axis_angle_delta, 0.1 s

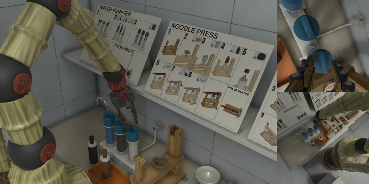R 497 172 265, 29 2 -96, 93 -23 27, 32. Camera -119 -680 992, 54 69 -48, 79 -61 -1

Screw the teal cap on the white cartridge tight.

position: 0.6 0.0 -2.0; rotation: -0.19 -0.15 0.97 2.3; gripper: 1.2
